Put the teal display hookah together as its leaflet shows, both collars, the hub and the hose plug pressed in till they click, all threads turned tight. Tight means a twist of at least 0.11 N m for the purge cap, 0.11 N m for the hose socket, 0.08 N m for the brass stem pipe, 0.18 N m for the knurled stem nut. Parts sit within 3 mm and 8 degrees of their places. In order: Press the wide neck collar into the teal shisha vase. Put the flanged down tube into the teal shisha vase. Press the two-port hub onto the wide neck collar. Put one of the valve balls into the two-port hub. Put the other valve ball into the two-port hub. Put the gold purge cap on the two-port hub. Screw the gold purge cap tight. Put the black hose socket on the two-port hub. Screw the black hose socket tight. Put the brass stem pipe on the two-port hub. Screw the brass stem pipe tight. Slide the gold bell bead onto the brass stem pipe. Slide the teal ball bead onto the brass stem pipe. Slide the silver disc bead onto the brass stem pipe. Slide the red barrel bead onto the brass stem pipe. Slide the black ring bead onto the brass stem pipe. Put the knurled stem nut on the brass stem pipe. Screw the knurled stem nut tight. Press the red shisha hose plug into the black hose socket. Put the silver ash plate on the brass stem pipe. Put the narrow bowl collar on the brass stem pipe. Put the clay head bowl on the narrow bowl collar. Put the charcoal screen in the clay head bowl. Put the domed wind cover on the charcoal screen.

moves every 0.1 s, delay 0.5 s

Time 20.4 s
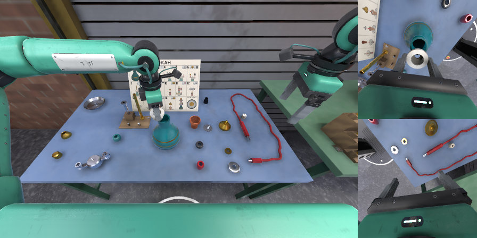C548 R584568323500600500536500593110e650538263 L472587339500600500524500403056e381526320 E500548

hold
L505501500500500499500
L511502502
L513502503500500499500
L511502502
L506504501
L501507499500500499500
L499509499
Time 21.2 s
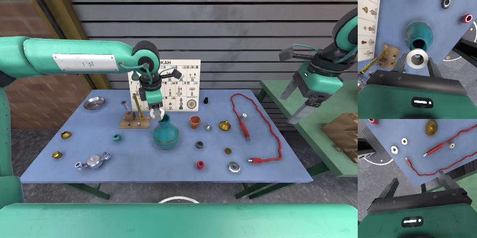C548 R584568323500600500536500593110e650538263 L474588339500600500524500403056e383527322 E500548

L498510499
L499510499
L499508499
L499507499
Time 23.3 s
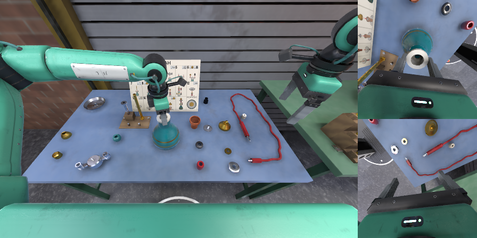C548 R584568323500600500536500593110e650538263 L478596340502600500524500403056e386530324 E500548

hold
L497491500
L495479501
L489464505
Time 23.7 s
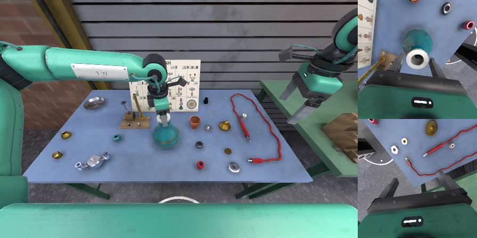C548 R584568323500600500536500593110e650538263 L478596340502600500524500403074e386530324 E500548

L483454508
L474454514
L466461520500500501481e482489484
L458473524e479495483
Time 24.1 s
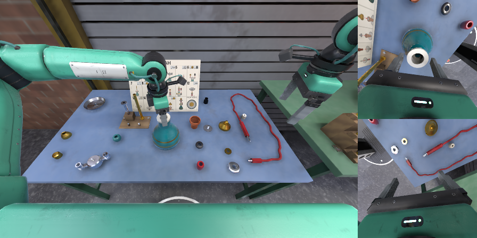C548 R584568323500600500536500593110e650538263 L477592340502600500524500403074e385528323 E500548

L454483527e478502484
L452493528e478508486
L451499529
L452508528
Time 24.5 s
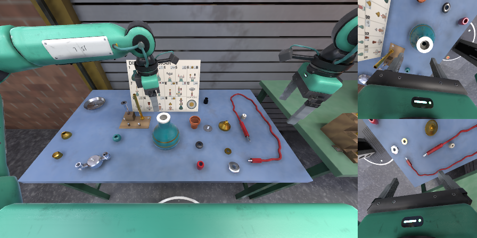C548 R584568323500600500536500593110e650539263 L467574347502600500524500403062e378523317 E500548

L454516527
L459526525500500501500
L463535522
L470543518e491518497
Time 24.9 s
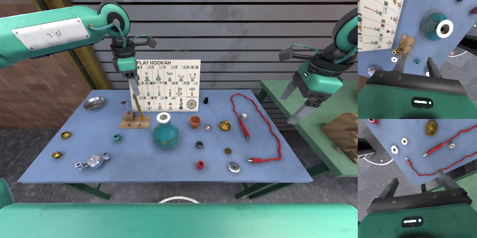C548 R584568323500600500536500593110e650538263 L447570359501600500524500403055e368525310 E500548

L476546514
L483539509
L489529506
L495516503
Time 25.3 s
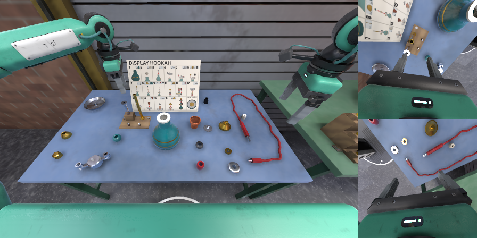C548 R584568323500600500536500593110e650539263 L430580370501600499524499403055e362533307 E500548

hold
hold
hold
hold
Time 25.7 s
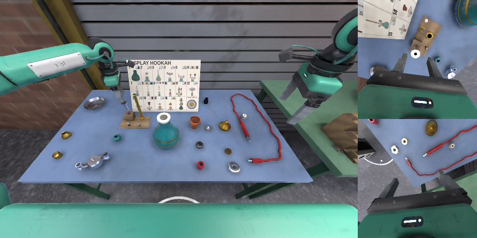C548 R584568323500600500536500593110e650539263 L422597375500600500524499403055e359540307 E500548

hold
hold
L501499499
hold
hold
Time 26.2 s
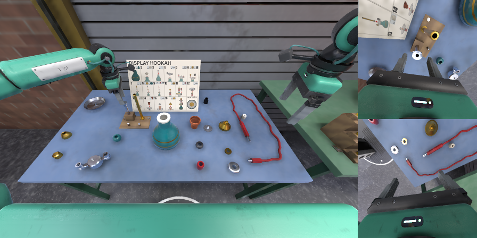C548 R584568323500600500536500593110e650539263 L422599376500600500524500403055e359541307 E500548

L500499499
hold
L500501499
L500506499
L499510500
L499510500
L500508500
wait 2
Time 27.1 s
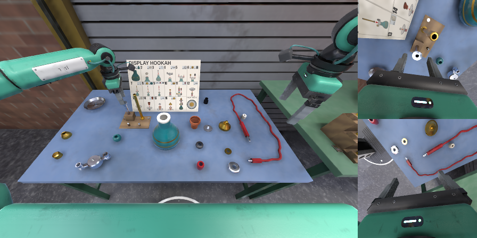C548 R584568323500600500536500593110e650539263 L422599376500600500524500403055e359541307 E500548

L499498499500499500460
L499499499500499500460
L500499499500500500460
L500499499500501500490
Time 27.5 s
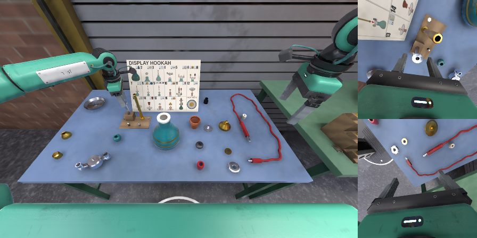C548 R584568323500600500536500593110e650539263 L422604376500600500524500403055e359543307 E500548

L500499499500500500490
L500489499500500500490
L500477499
L504463496
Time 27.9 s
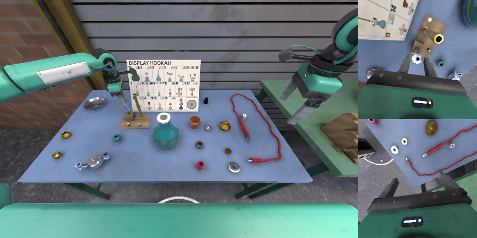C548 R584568323500600500536500593110e650539263 L422603376500600500525500403029e359543307 E500548

L509456492e505480500
L519457486
L528462481
L533465479
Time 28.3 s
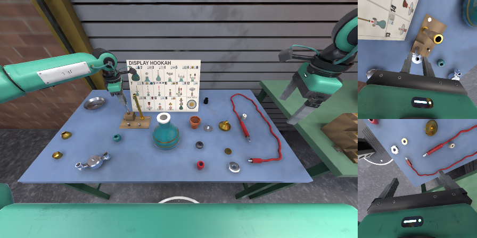C548 R584568323500600500536500593110e650539263 L422601376500600500524500403029e360541307 E500548

L534466478
L534466477
L534466477
L535468477e519478507
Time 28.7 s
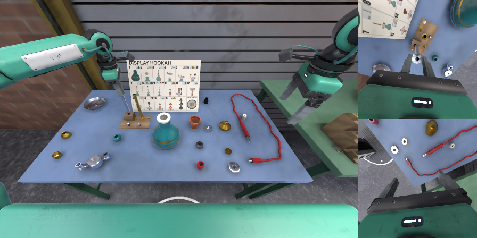C548 R584568323500600500536500593110e650539263 L428584372500600500524500403029e362533307 E500548

L536471476
L538476475
L540480473
L541490473
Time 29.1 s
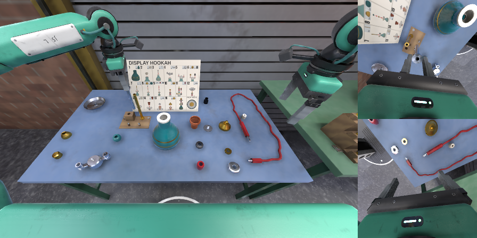C548 R584568323500600500536500593110e650538263 L442569363500600500524500403029e368525310 E500548

L541499474e525488511
L532506479
L521508485
L510507491
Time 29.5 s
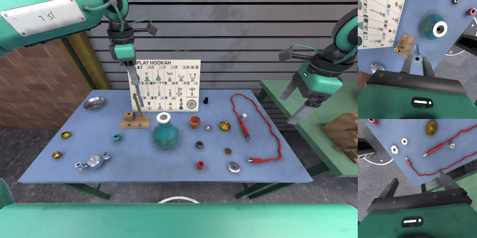C548 R584568323500600500536500593110e650538263 L458558353500600500524500403029e377517313 E500548

hold
hold
hold
hold
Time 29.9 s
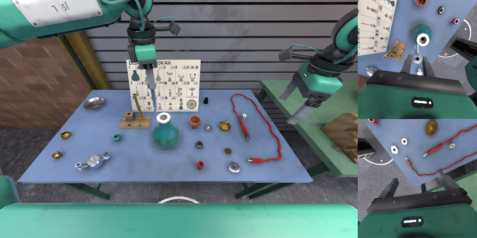C548 R584568323500600500536500593110e650538263 L473558343500600500524500403029e385513317 E500548

hold
hold
L498499499
hold
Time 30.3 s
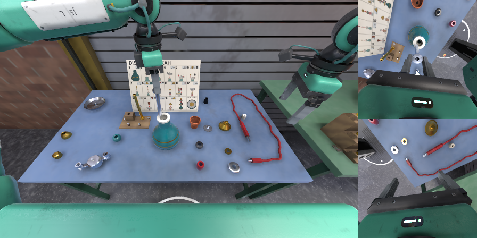C548 R584568323500600500536500593110e650538263 L475560342500600500524500403029e386514317 E500548

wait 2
L504501496500500498500
L508503494500500496500
L506510495
L501516497
L499517499
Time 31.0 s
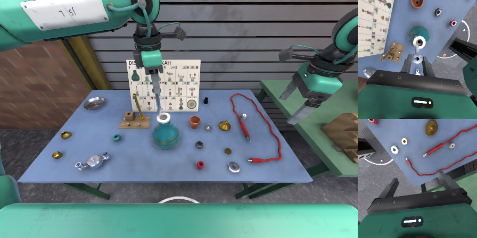C548 R584568323500600500536500593110e650538263 L475560342500600500524500403029e386514317 E500548

L499513499
L499510499
L499512499
L499519499
